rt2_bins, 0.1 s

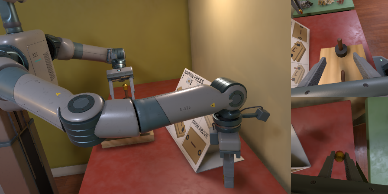R 746 -458 87, 1 0 -100, -27 -96 0, 29. L 433 38 174, 4 -71 -71, -100 -5 0, 84. Base. Camera 557 -965 565, -2 93 -36, 99 -3 -14

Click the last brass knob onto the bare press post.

0 115 131 138 128 129 127 255 128 128 128 128 128 128 87 128 128 128
